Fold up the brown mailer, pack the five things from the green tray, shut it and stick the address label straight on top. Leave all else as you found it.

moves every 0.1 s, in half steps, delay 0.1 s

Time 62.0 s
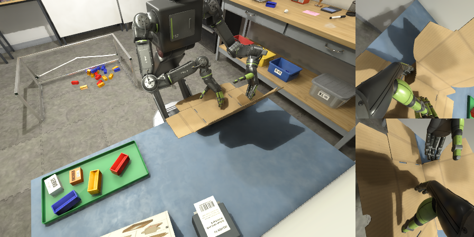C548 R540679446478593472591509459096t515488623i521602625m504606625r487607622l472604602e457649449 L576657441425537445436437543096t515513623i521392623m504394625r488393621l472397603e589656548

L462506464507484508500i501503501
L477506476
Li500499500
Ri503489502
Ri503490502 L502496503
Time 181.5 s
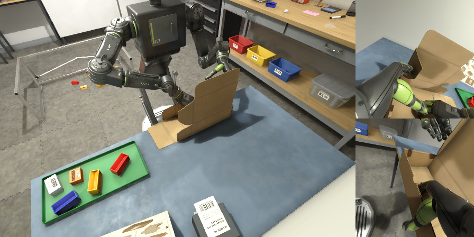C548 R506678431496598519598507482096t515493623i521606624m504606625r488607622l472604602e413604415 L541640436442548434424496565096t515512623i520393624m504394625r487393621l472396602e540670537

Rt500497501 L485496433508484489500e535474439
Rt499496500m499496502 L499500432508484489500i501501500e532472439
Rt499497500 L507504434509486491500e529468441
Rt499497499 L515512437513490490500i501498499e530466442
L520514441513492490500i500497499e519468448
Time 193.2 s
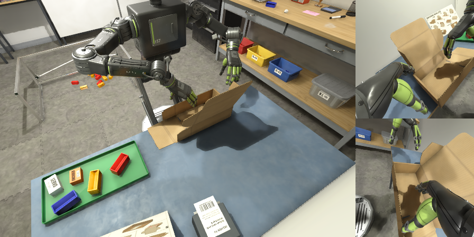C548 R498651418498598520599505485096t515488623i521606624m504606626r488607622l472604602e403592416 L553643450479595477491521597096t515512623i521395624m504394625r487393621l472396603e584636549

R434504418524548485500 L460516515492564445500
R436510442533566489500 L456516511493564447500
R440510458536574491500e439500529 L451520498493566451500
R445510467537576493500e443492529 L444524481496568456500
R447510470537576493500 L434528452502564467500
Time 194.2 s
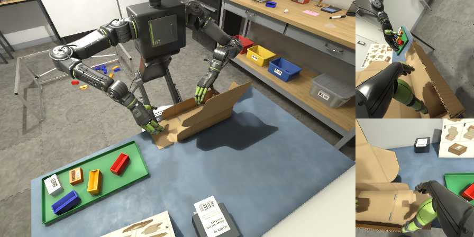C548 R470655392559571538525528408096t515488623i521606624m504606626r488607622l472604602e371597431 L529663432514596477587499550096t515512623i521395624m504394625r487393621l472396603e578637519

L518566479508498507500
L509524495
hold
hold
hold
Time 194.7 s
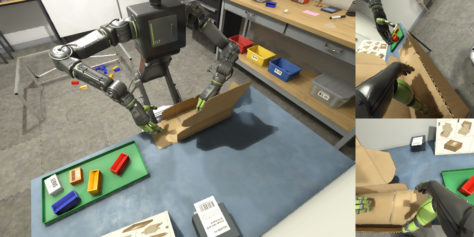C548 R470655392560571538523530407096t515488623i521606624m504606626r488607622l472604602e370597432 L532675428511598482587500550096t515512623i521395624m504394625r487393621l472396603e574641516

hold
R504498503 L502498503
L503496505
R504498503
L502498503
hold
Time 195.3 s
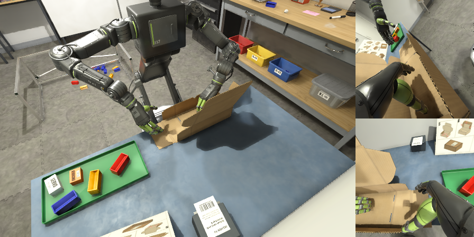C548 R470655392560571538523530407096t515488623i521606624m504606626r488607622l472604602e370597432 L532675428511598482586500550096t515512623i521395624m504394625r487393621l472396603e574641516

hold
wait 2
Re501514502
Re499524503
Re497532506
Re498532505
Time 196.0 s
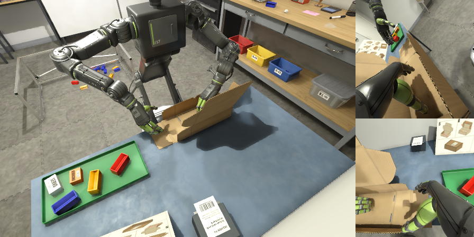C548 R470655392560571538523530407096t515488623i521606624m504606626r488607622l472604602e370599432 L532675428511598482586500550096t515512623i521395624m504394625r487393621l472396603e574641516

Re498528505
R502498503e502530503
Re501534506
Re503534505
R499498503500502500500e502536508
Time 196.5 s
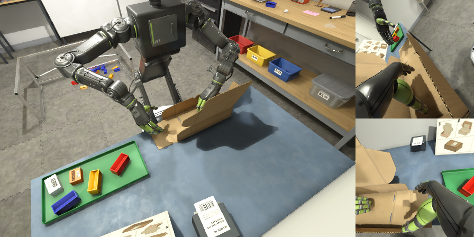C548 R470655392560571538523530407096t515488623i521606624m504606626r488607622l472604602e369608434 L532675428511598482586500550096t515512623i521395624m504394625r487393621l472396603e574640516

Re504536507
Re505538509
Re508542510
Re510544510
Re512546509
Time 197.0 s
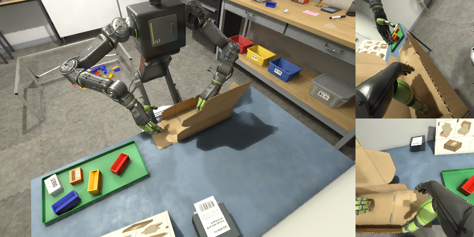C548 R470655392560571537523530407096t515488623i521606624m504606626r488607622l472604602e370617437 L532675428511598482586500550096t515512623i521395624m504394625r487393621l472396603e574640516

Re516550512
Re521556513
R501498502500500500500e525558516
Re529562516
Re537562516
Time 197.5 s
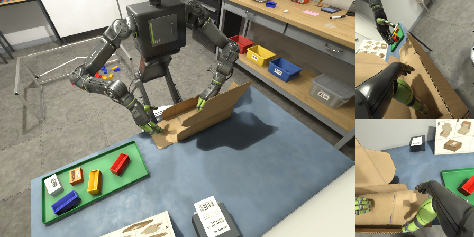C548 R470655392560571537523530407096t515488623i521606624m504606626r488607622l472604602e374631440 L532675428511598482586500550096t515512623i521395624m504394625r487393621l472396603e574640516

Re542562518
R499496503e536546515
R499498503e520524507
hold
hold
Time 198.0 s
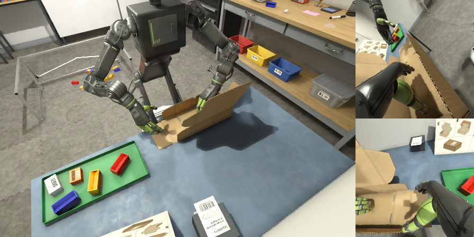C548 R470655392560571537523530407096t515488623i521606624m504606626r488607622l472604602e382644444 L532675428511598482586500550096t515512623i521395624m504394625r487393621l472396603e574640516

hold
hold
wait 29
R527506474522508490500 L501512502
R554516445541516479500 L499524503
R568522433550518475500 L499530503
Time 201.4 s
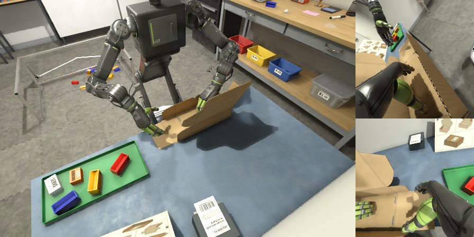C548 R474656388565563542521539410096t515488622i521606624m504606626r488607622l472604602e385645443 L532677429511598482586500550096t515512623i521395624m504394625r487393621l472396603e574641516

R568520437549518477500 L501528502
R572516457544516480500 L500530504
R578514480534514483500 L498526505
R583512509517508490500 L499526507
R575508532505504497500 Lt501500500i501499500m501499501
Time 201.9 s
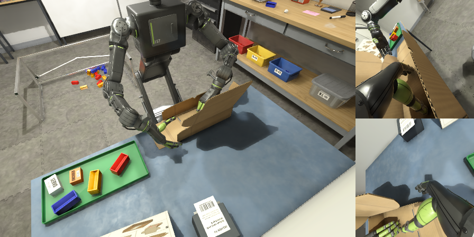C548 R494660377580531551520567428096t515488622i521606624m504606626r488607622l472604602e409646434 L532681428509597480586502550096t514512623i520395624m503394625r487393621l472396603e573643518

R535502542
R491498546499502503500 Lm502499501
R469496547499504503500 Lm502498501
R470496549500504504500 Lt502499501
R480498550500504504500 Lt503499501
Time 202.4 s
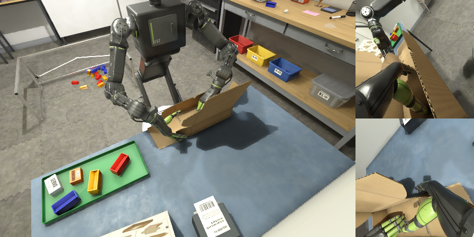C548 R497660388581532549517567428096t515488622i521606624m504606626r488607622l472605602e409651439 L532681428509597479586503550096t514513623i521395625m503395625r487393621l472396603e572643518

R491500553498504505500 Lm502497501
R501502555496504505500
R508502555494506501500r499499500 Li501498499
R518500554493508499500 Lt503498501m502497500
R527500549494510501500 Li501497499
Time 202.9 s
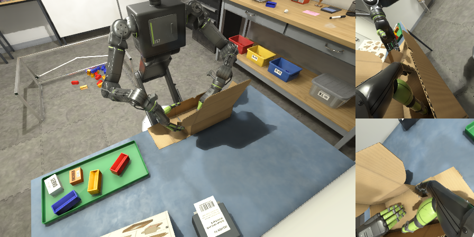C548 R496661402582536543511565424096t515488622i521606624m504608625r488607621l472605602e400656447 L532681428509597479586503550096t514513623i521396625m504395625r487393621l472396603e572643518

R538500540498512501500 Lm503496500
R547498531505516502500m500498500
R552496519510520501500i500498501m500499500 Lt504498501i501497499
R555496508512520500500 Lm503496501
R556498498513516499500i501497501 Li501499500
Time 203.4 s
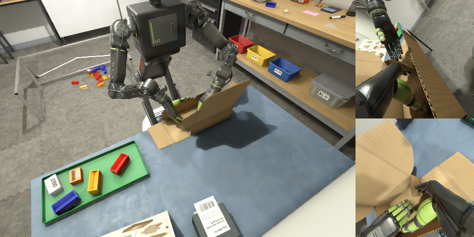C548 R508661411588537531499566425096t515488623i521608623m504606625r487607621l472605602e407661452 L532681428510597479586502551096t515512623i522393624m504394625r487393621l472396603e572643518

R551498490513514499500i501497501m500501500
R531498490509510500500 Li500501500
hold
R499500498 Li499501501m502496500
R493500499497498499500 Li499501501
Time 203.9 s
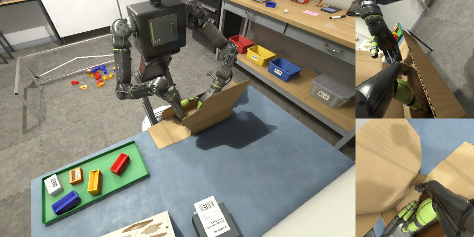C548 R516660409590534526492572431096t515488622i521604625m504607626r487607621l472605602e418662452 L532681428510597479586503551096t515512623i522392623m504394626r487393621l472396603e572643518

R463500504489488501500i500499500 Li500502501
R432502506482478501500 Li500502501
R417502491483470498500i500499500
R416502471486470496500 Li500502501m502495500
R405494452488482500500i500502500
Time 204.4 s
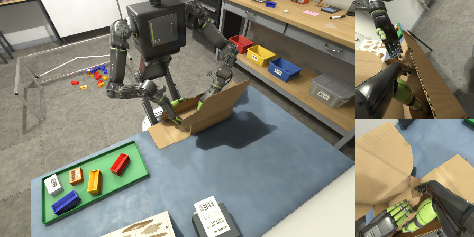C548 R502661409585538537505564423096t515488622i521603625m504607626r487607621l472605602e405660452 L532681428510597479586502551096t515512623i521393624m504394625r487393621l472396603e572643518

R391488448487498505500i500503500 Lt504498501i500502501
R381492467469518519500
R380500494449532531500i500501500 Li500502501
R389504511438536537500
R401508516438536537500
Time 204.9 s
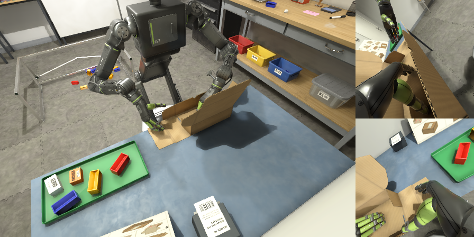C548 R472661400580559513488537408096t515488623i521605624m504607625r487607621l472605602e381653457 L532681428509597479586503550096t515512623i521394624m504394625r487393621l472396603e573643518

R431528529445532533500
R462550544453528526500 Lm502494500
R513548543470518516500
R556532531
R564516499 Lt505498501
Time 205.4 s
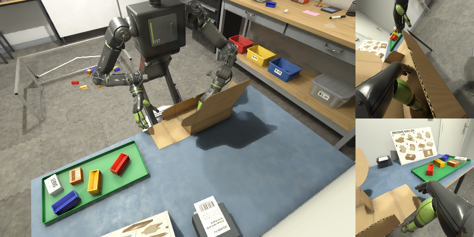C548 R462670407562572470463494407096t515488623i521606624m504607625r487607621l472605602e375659482 L532681428510597479586502551096t514512623i521394624m504394625r487393621l472396603e572643518

R549506468501500502500
R540502453504498507500e543510442 Lm503494499
R540500453506496510500
R547498460504494511500
R554498470504494511500 Lt505498501
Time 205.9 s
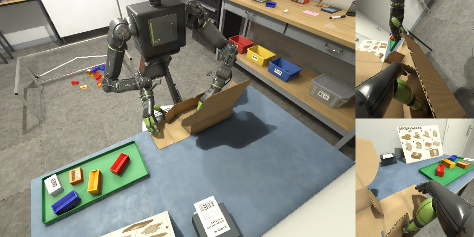C548 R474672399559576473465494407096t514487622i521606624m504607625r487607621l472605602e391665472 L532681428510597479586502550096t515513623i521395624m504391625r487393621l472396603e572643518

R559500483504494511500 Lm502498500
R561500494505492513500
R561498507505494513500t502501500 Lm502500501
R558498518505496513500e561500478 Lm501501501
R550498532507496512500t503501500e553500484 Lm501502501
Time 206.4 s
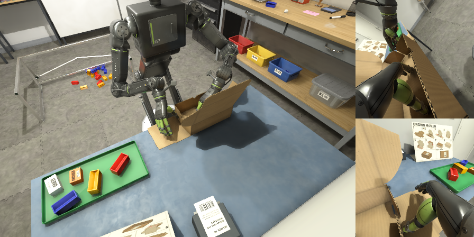C548 R490672397551584479471494404096t514489622i521606624m504607625r487607621l472605602e407666462 L532681428510597479586502550096t515513623i521395624m505390625r487393621l472396603e572643518

R541498541507498512500 Lt505497501
R528500551508500514500t503501501 Lm501503501
R515500556510502513500t502502501 Li501500500m501503501
R505498538507502508500 Lm501504501
R502498515502500503500 L501524506t505496502
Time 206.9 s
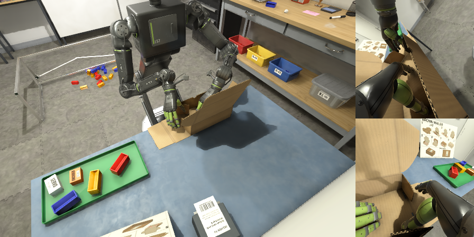C548 R497672410541590485472497404096t517493624i521606624m504607625r487607621l472605602e419667461 L532681428510597479587502550096t515514622i521395624m505390625r487393621l472396603e572643518

Lt506495502m500505501
R499500498 Li502500500m500506501
R494500473497498495500t499499499
R486500442492498486500 Li502499500m500507502
R465500433489500483500e443492493 Lt505495502
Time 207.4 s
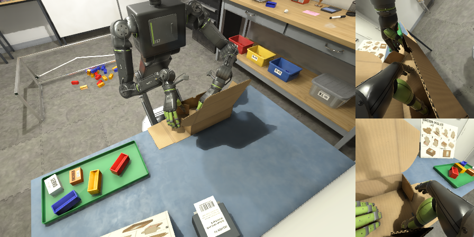C548 R496672407542589484473496404096t517493624i521606624m504607625r487607621l472605602e419667461 L532681428509597479587502550096t515513623i521395624m504391625r487393621l472396603e572643518

R445500442489504481500t499498500e428492501 Lm500507502
R426494457492504486500t499496500e419490506 Lm500508502
R414486468t499496500e418484504 Lt505494502m500509502
R409482473e419476502
R410482474e420472503 Li502499500
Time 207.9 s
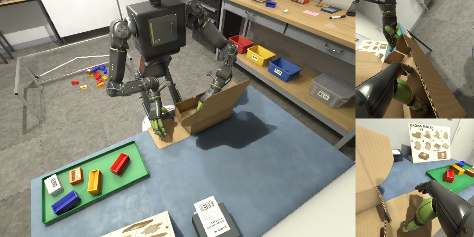C548 R479670394552583478471493405096t515488623i521606624m504607625r487607621l472605602e401664461 L532681428509597479587502550096t515513623i521395624m504391625r487393621l472396603e572643518

R440488483e445480503 Lm500510502
R477494492
Lt505493502m500511502
R502500499
Li503498499
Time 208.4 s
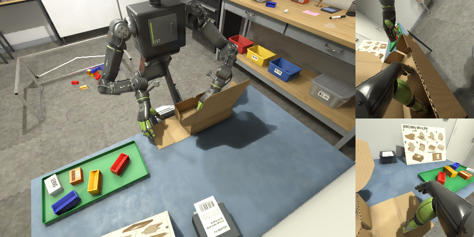C548 R469668391552583478471493405096t515488623i521606624m504607625r487607621l472605602e390660461 L531681428509597479587502550096t515513623i521395624m504392625r487393621l472396603e572643518

Lt505492502
R500502500 Lm500512501
R501504497 Lm500512502
R501502497 Lt505491503
Lt505490503i502497499
Li502496499
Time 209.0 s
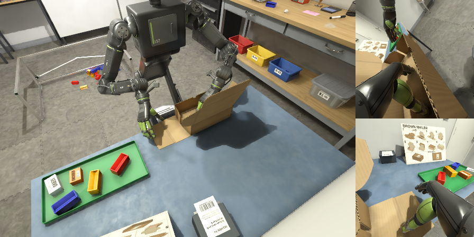C548 R469669390551583478471493405096t515488623i521606624m504607625r487607621l472605602e390660461 L531681428509597479587502550096t515514622i521396625m504395625r487393621l472396603e572643518

Lt505489503
hold
Lt505489503m501509502
Lt505488503
Lm501508502
Lt504489503i500501500
Lt504490503
Lt504491502
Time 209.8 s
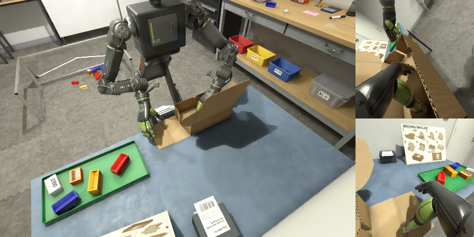C548 R469669390551583478471493405096t515488623i521606624m504607625r487607621l472605602e390660461 L532681428510597479587502550096t515513623i522392623m503394625r487393621l472396603e572643518

Li499502501m502508502
Lt504492502
Lt504492502
Lt504493502i500502501
Lt504494501m502507502
Lt504495501i499503501
hold
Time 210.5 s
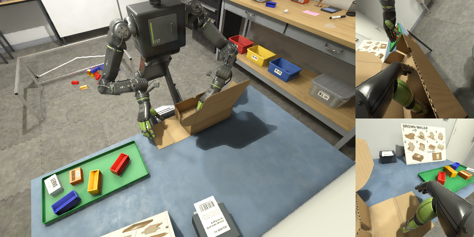C548 R469669390551583478471493405096t515488623i521606624m504607625r487607621l472605602e390660461 L531681428510597479587502550096t515513622i522393624m503394625r487393621l472396603e572643518

Lm503507502
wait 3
Lt503495501
Li500501500
Lm503506502
hold
Li501499500
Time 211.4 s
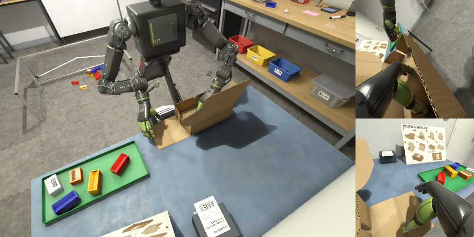C548 R469669390551583478471493405096t515488623i521606624m504607625r487607621l472605602e390660461 L532681428510597479586502550096t515513622i521396625m504394626r487393621l472396603e572643518

hold
Lt502498502m501504501
Lt500495502i500503501m500503500
Lt500489503i500506502
Lt500486503i500506502m500503501
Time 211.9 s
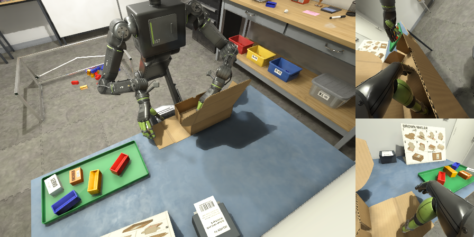C548 R469669390551583478471493405096t515488623i521606624m504607625r487607621l472605602e390660461 L531681428510597479586502551096t514513623i520396625m503395625r487393621l472396603e572643518

Lt501488504i501504502m501502501
Lt501492503i501503501m501502501
Lt501494502i501502501m501501501
Lt501496501i501501500
Lt501497501i501500500
Lt501498501m501500500
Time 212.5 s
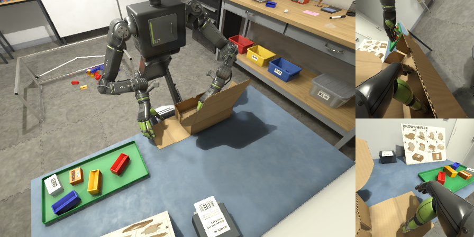C548 R469669391551583478471493405096t515488623i521606624m504607625r487607621l472605602e390660461 L531681428510597479586502551096t514511623i520395624m503394625r487393621l472396603e572643518

Lt501496501i501502501m501501500
hold
Lt501497501i501502501
Lt501498501i501501501m501501501
Lt501499501
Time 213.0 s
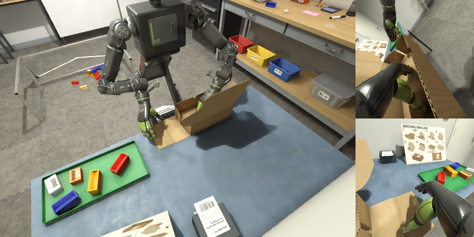C548 R469669391551583478471493405096t515488623i521606624m504607625r487607621l472605602e390660461 L531682428509597479586502551096t514511623i520395624m503394625r487393621l472396603e572643518

hold
Li501500500m501500501
Lt502499501
hold
hold
hold
Li501499500
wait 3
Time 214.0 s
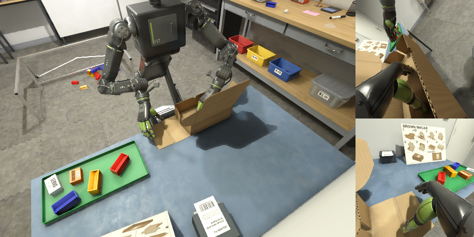C548 R469669391551583478471493405096t515488623i521606624m504607625r487607621l472605602e390660461 L531681428509597479586502550096t514512623i520395624m503394625r487393621l472396603e572643518

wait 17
R488494523518494474500
R474488549535486448500
R467484560543482437500
R469486563543484437500
R465490572539486442500
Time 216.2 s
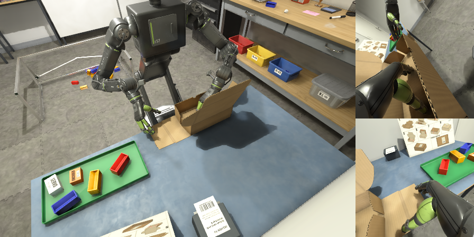C548 R465666400575567500481521404096t515488623i521606624m504607625r487607621l472605602e378657469 L531681428510597479586502550096t514512623i520394624m503394625r487393621l472396603e572643518

R459500582535490451500
R461524581525504470500
R472554573517520489500
R497584548516538500500
R521594518520550503500
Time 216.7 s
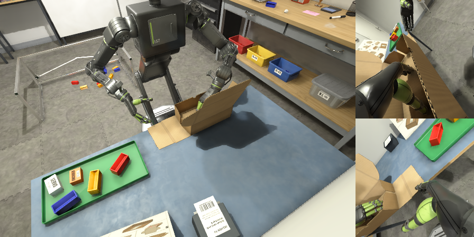C548 R456670421593534513494550413096t515488623i521606624m504607625r487607621l472605602e365652496 L531681428510597479586502550096t514512623i520395624m503394625r487393621l472396603e572643518

R533562493514534501500
R531520481
R525500475501502502500
R523492476
R513470482498494501500
